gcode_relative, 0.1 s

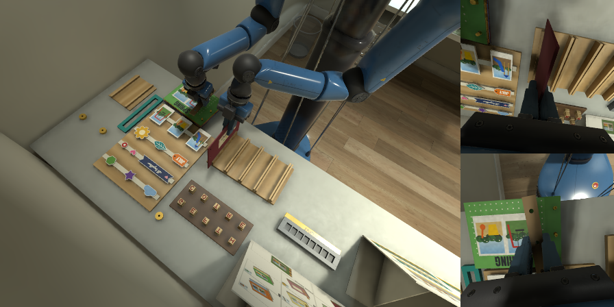R 364 -243 70, -24 -6 -97, -21 98 -1, 21. L 418 -63 126, 27 5 -96, -18 98 0, 7. Base. Camera 759 201 788, -38 -26 -89, -69 72 8

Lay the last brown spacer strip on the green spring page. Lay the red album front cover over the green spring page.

T1 G91 G1 X-0.4 Y3.7 Z-3.4 A0.1 B0.2 C-1.0 S0.0
T2 G91 G1 X0.0 Y0.0 Z0.0 A0.0 B0.0 C0.0 S0.1
